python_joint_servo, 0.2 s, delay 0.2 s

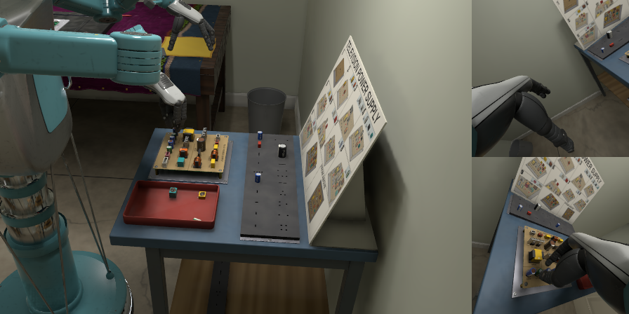R joints 92 3 -105 104 62 -108 148, 416 -23 69, 0 0 -100, 69 -72 0, 6, tips 16 31 124, 16 61 126, 7 44 66. L joints 47 51 -30 128 45 -97 47, 470 261 170, 0 0 -100, -100 0 0, 96, tips 15 12 123, 21 -106 124, 4 -106 125. Torso joints 318. Base. Camera 455 -1037 654, 10 82 -56, 99 -11 2
right.servo_j([1.598, 0.051, -1.829, 1.809, 1.077, -1.892, 2.575])
right.gripper.move(0.006)
right.move_thumb(0.016, 0.031, 0.124)
right.move_index(0.016, 0.061, 0.126)
right.move_middle(0.007, 0.044, 0.066)
left.servo_j([0.822, 0.892, -0.521, 2.237, 0.788, -1.695, 0.822])
left.gripper.move(0.096)
left.move_thumb(0.015, 0.012, 0.123)
left.move_index(0.021, -0.106, 0.124)
left.move_middle(0.004, -0.106, 0.125)
torso.move(0.318)
base.move(0.000, 0.000, 0.000)

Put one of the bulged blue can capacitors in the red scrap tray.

right.servo_j([1.713, 0.168, -1.900, 2.021, 0.912, -1.630, 2.197])
right.gripper.move(0.005)
right.move_thumb(0.015, 0.032, 0.124)
right.move_index(0.015, 0.062, 0.126)
right.move_middle(0.006, 0.044, 0.071)
